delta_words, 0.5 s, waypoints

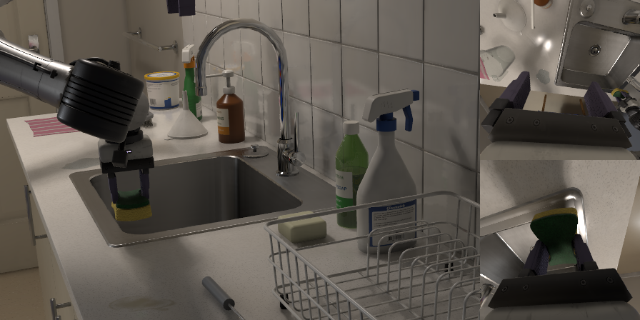R -231 445 1423, 0 100 0, -97 0 -24, 45. L -152 156 1966, 0 100 0, 34 0 -94, 94. Base. Camera 1432, -1 27 96, 100 6 0

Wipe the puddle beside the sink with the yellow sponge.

R left 20 away 122 ccw 2 close 1 L right 0
